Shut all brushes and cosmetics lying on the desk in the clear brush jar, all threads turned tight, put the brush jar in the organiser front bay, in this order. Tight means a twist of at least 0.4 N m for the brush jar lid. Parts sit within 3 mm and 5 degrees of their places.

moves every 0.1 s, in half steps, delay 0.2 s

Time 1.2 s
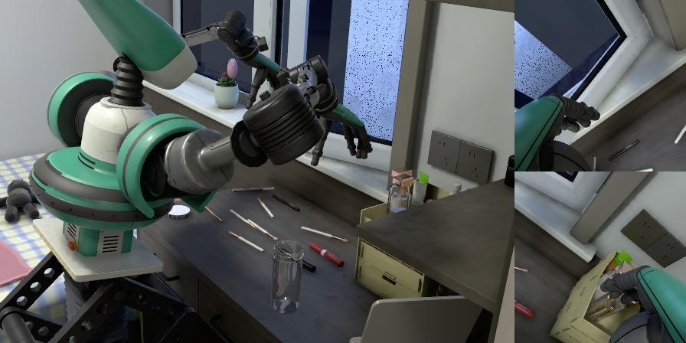C522 R546612564501600500582499557096t515488623i521606624m504606625r487607622l472604602e511565465 L509603633500600501418500443096t515512623i521394624m504394625r487393622l472396602e423582666

hold
R498492499e496488500 L498492499e512516500
R498476499e486464500 L497476498e527536498
R498462499501500498500e480444501 L496464500e536540492
R498464499e485442502 L497468501e535536487
R500478500500500500500e491456504 L501480503e532540483
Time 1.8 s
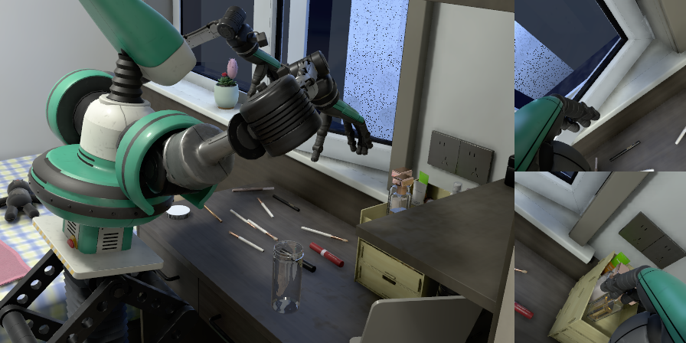C522 R546608564501600500582499557096t515488623i521606624m504606625r487607622l472604602e509562465 L509599632500600501418501443096t515512623i521394624m504394625r487393622l472396602e426586666

R502496501499500502500 L502498504499500502500e532546483
hold
L503504502
L500498500
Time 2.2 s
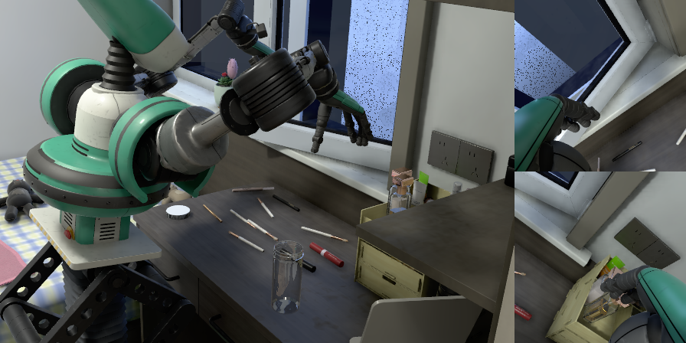C522 R546604563501600500582499557096t515488623i521606624m504606625r487607622l472604602e507553465 L508596632500600500418500443096t515512623i521394624m504394625r487393622l472396602e433595663

hold
B499499500
B494494500
B486485500
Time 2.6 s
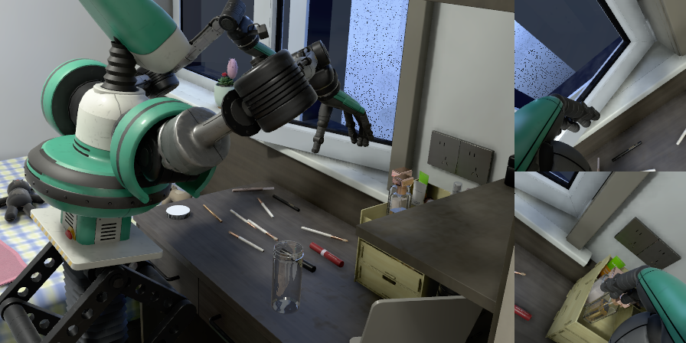C522 R546604564501600500582499557096t515488623i521606624m504606625r487607622l472604602e507553466 L509596633500600500417500444096t515512623i521394624m504394625r487393622l472396602e433596663

B478477501
B473472501
B472470501
B474472501
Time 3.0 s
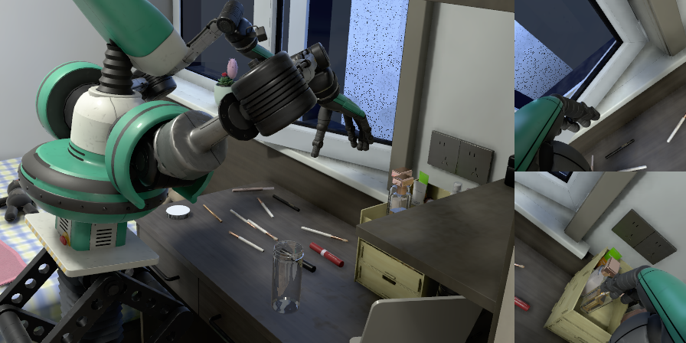C522 R545605555501600500582500557096t515488623i521606624m504606625r487607622l472604602e506553458 L507596624500600500418500443096t515512623i521394624m504394625r487393622l472396602e432596655

B479477501
B486486500
B495495500
hold
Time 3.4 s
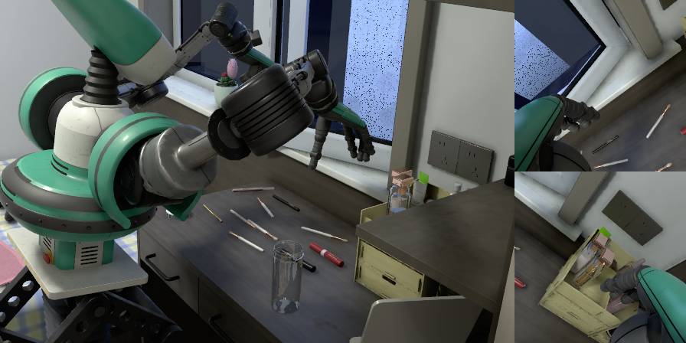C522 R542604538501600501582499558096t515488623i521606624m504606625r487607622l472604602e504553442 L505596607500600501418501443096t515512623i521394624m504394625r487393622l472396602e429596639

hold
hold
hold
hold
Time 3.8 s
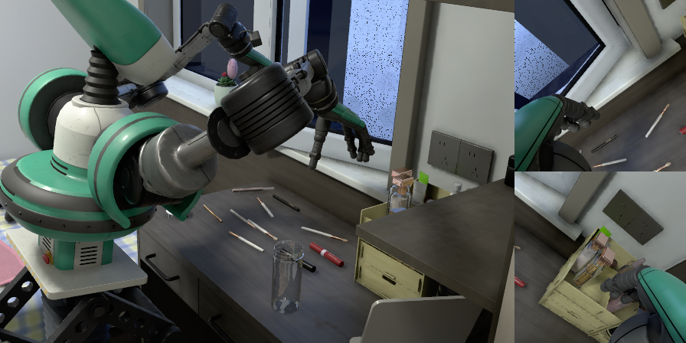C522 R542605540501600500582499558096t515488623i521606624m504606625r487607622l472604602e504553440 L505596609500600500418500443096t515512623i521394624m504394625r487393622l472396602e429596637

hold
hold
hold
Lm500502500
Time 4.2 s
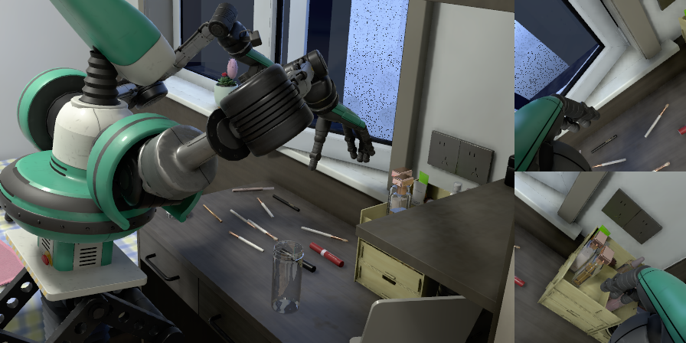C522 R542604538501600500582499558096t515488623i521606624m504606625r487607622l472604602e504553440 L505596607500600501418500443096t515512623i521394624m504394625r487393622l472396602e429596637

Li498500500m500519499r500511501l500502501
Li496500500m500544485r500542494l502524507
Li495500500m502555462r502564467l506554496
Lm502541456r503551448l507561468
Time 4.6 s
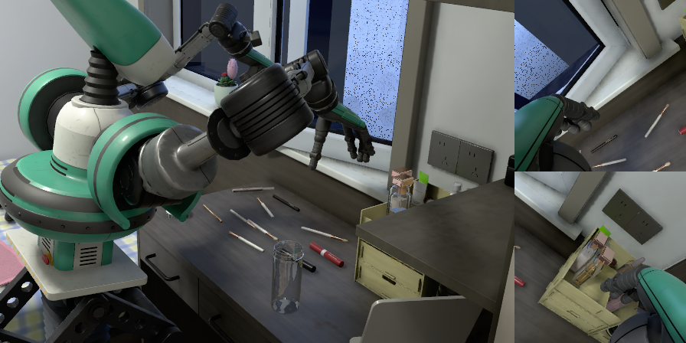C522 R542604539501600500582499558096t515488623i521606624m504606625r487607622l472604602e504553440 L505596607500600500418500443096t515512623i520394624m504406625r487400622l472398603e429596637

Li498500500m502518469l504538454
Ll502511463
Lm500501493l500500483
Li500501500r500500495l501500494
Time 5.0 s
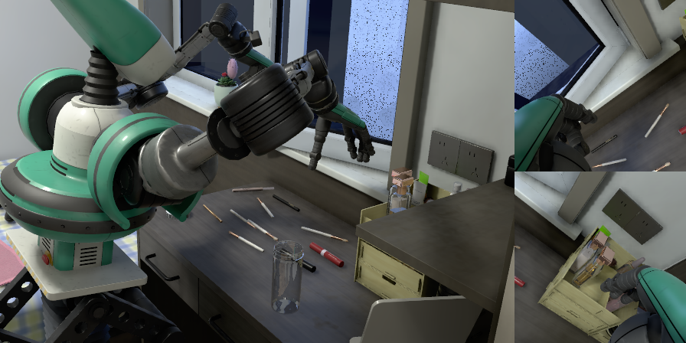C522 R542604539501600500582499558096t515488623i521606624m504606625r487607622l472604602e504553440 L505596608500600500418500443071t515512623i516395624m506456580r490460572l478462569e429596637

R497502498504502500500 L506508499t500494501i500506501l500500498e496498502
R493508493513506501500 L513520499498500499500t500489501i500511501e490494505
R486518484526512505500 L524536499495500497500t500488501i500514498e483494508
R478526479536516507500 L535552497493500496500t500489499i499514492e486502507
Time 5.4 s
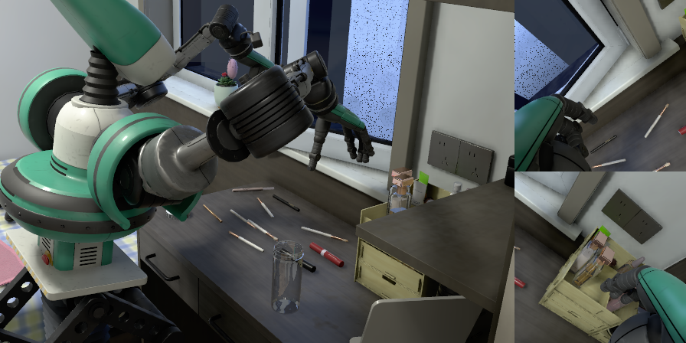C522 R542605538501600503582498557096t515488623i521606624m504606625r487607622l472604602e504554440 L506597607500600500418500443066t515509624i516399625m506457575r490460567l479461560e429595637

R481528478539518506500 L538560496494500494500t500489494i500514485e496516502
R494524494534514506500 L534554498496500495500t500487485i501512485e501524498
R509520504528510504500e524666492 L529546500495500497500t500489484i501510491
R521518501526512505500e511656505 L526540500495500497500t501492488i501503497
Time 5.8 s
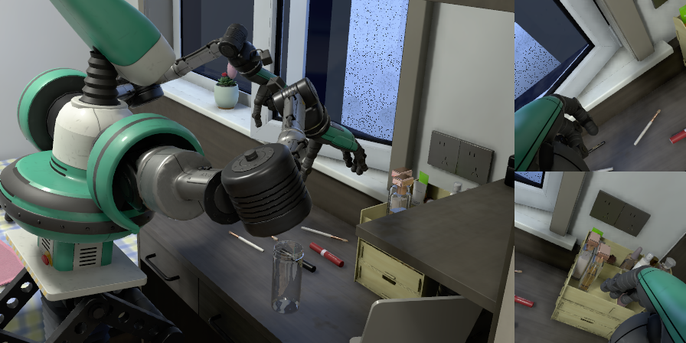C522 R538609535499597525588489546096t515488623i521606624m504606625r487607622l472604602e505575427 L512607607503600496418500443043t515495623i515417617m506457575r490460566l479461560e427596639

R525522495526514505500e488632504 L526542500495500497500i500503500
R534528491536518507500e460632503 L534556498496500495500t500497498i500503499
R547538483549524508500e427652505 L547574497494500494500t500496500i500501500
R549546472556526510500 L554588497492500495500t500494499i501505498m500500499r500499499l500500499e515554484
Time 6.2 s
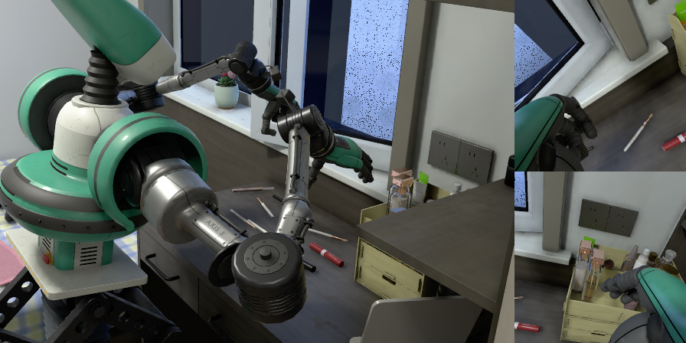C522 R543614536499588548592483534096t515488623i521606624m504606625r487607622l472604602e506608427 L519618607505600492417500444026t517482607i516426608m506457575r490460566l479461560e428601638

R542546465557526508500 L556590498490500493500t501500500i500501500l501500500
R528546461558528509500 L554590497491500492500t500500499i500502500
R513546458558528509500 L554590497491500492500t500493498i501507498m500500498r500500498l500500499
R496552462554526509500 L552586498491500492500t500498500i500499500m500500501r500500501l500500501
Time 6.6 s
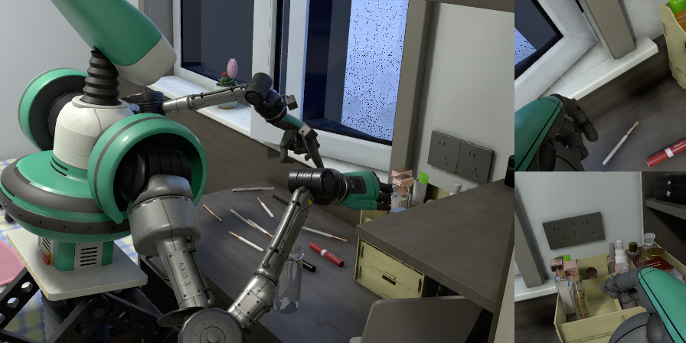C522 R552622532504565576597481512096t515488623i521606624m504606625r487607622l472604602e486639430 L529634606508599487417499444020t516478606i517430607m506457574r490460566l479461559e431611635

R481560471551524509500 L549580498493500493500m500500501r500500501
R453576491543520507500 L540564497494500494500l500500501
R421592508534516506500 L527544498
R376598511526512505500 L513522501498500496500e506504494
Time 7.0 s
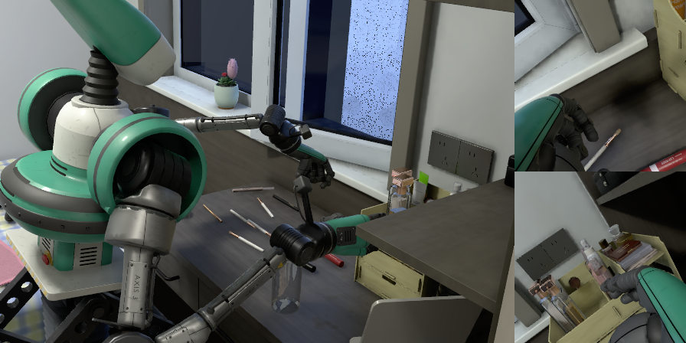C522 R551634525519527595598489484096t515488623i521606624m504606625r487607622l472604602e454653438 L542654604513597480417499445019t517477606i517429607m506457574r490460566l479461560e434620629

R340598501519508503500 L504506500
R355598497518508502500
R421604501518506502500
R478596508517504504500e536522492
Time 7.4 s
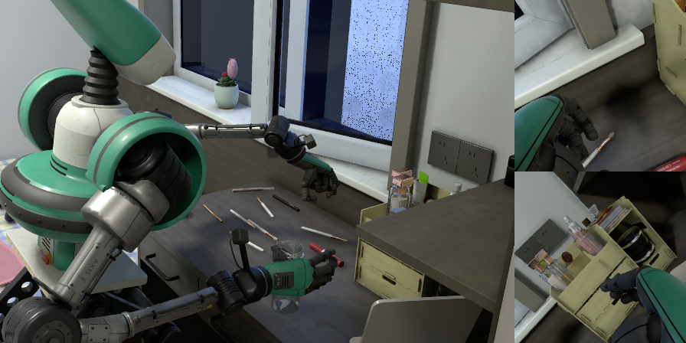C522 R523655526527510596596495474096t515488623i521606624m504606625r487607622l472604602e423641438 L545659604515596478417500445020t517477606i517428607m506457574r490459566l479461560e436621627

R501572510512502503500
R500542507506500502500
R499516502503500499500
hold
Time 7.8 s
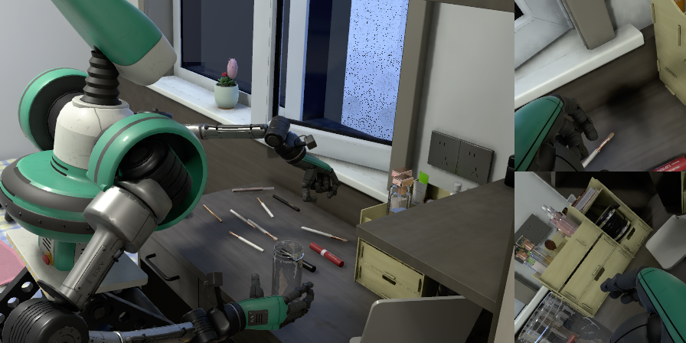C522 R517673527530501595595500470096t515488623i521606624m504606625r487607622l472604602e426639434 L545659604514597478417500445020t517477606i517428607m506457574r490459566l479461560e436622627

R500500500
hold
R502500504t500505501i500495501m500495500r500495500l500497502 L500506500
R507498514 L500516500
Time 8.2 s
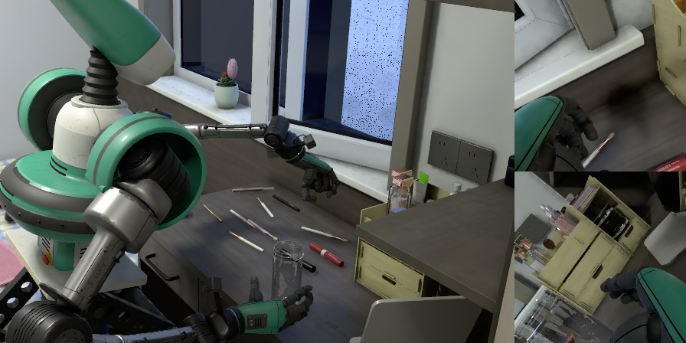C522 R517674527531500595595500469096t515488623i521606624m504606625r487607622l472604602e427640434 L545659604515596478417500445020t517477606i517428607m506457574r490459566l479461560e436622627

R512500529t500504501i500495501m500495500r500495500l500497502 L499534497
R518502545t500506500i500494500m500495500r500495500l500496502 L499556497
R524502556t500506500m500495500r500495500 L499572497
R526500560t500505500i500496500m500495500r500495500l500497501 L501578498500498500500
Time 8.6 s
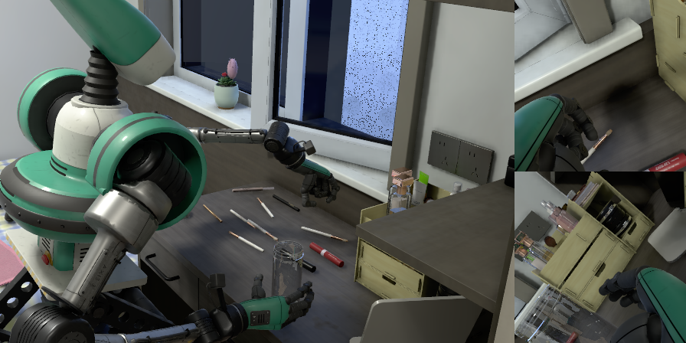C522 R519674532530500595595500470093t515493624i521600625m504601625r488601622l472601604e428643437 L545664604515596478417500445020t517477606i517428607m506457574r490459566l479461560e435623627

R521500552t500505500i500495500m500495500r500495500 L500580496e501524484
R516500539t500506500i500495500m500495500r500495500 L499578494
R509500523t500506500i500496500m500495500r500495500l500496502 L499566497
R503500509t500505500i500495500m500495500r500495500l501491504 L499548497
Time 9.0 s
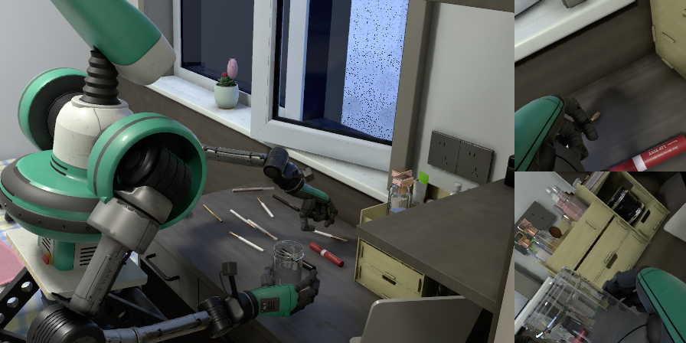C522 R524674543530499595595500470080t515499624i521594626m504595625r488595622l472597606e428652449 L545679603514596478417500444020t517477606i517428607m506457574r490459566l479461560e435629624

Rt500505500i500495500m500495500r500495500l501486503 L499528497
R500500500t500505500i500495500m500495500r500495500l501490502
Rt500505500i500495500m500495500r500495500l500495500
Rt500505500i500495500m500495500r500495500l500496500
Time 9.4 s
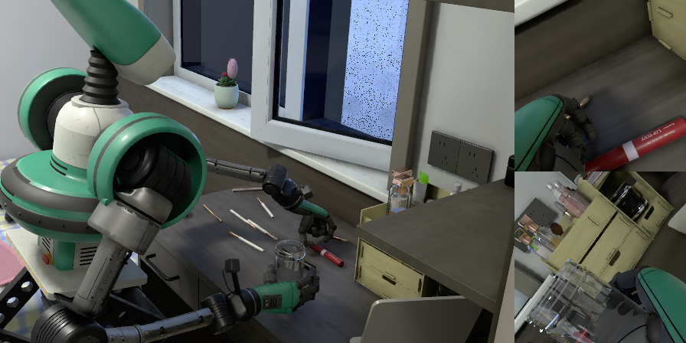C522 R525674546530500595595500470066t515507624i521587625m504588625r488588622l473585610e429654452 L545690603515596478417500444020t517477606i517428607m506457574r490459566l479461560e435633621

Rt500505500i500495500m500495500r500495500
Rt500499500i500495500m500495500r500495500l500499500 L502502501
Ri500495500m500495500r500495500l500502500 L503510499
Ri500495500m500495500r500495500 L505520496
